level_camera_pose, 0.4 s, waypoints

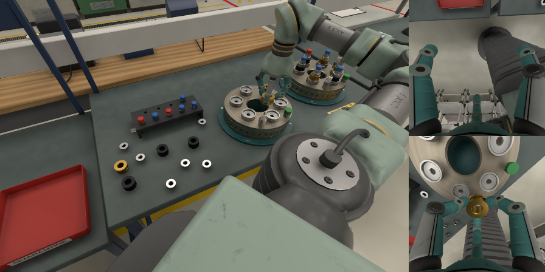R 216 406 536, -1 100 -1, 58 0 -81, 36, tips 0 -25 146, 22 13 146, -22 13 146. L -342 219 18, 0 100 0, 60 0 80, 142, tips 0 82 147, 71 -41 147, -71 -41 147. Base. Head -53 49. Camera 583, 0 75 66, 100 0 0
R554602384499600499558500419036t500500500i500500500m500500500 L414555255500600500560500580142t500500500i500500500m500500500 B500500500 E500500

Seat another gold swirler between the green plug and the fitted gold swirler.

R574607401500600500563500423022t500517493i479486489m519489490 L414555254500600500560500580142
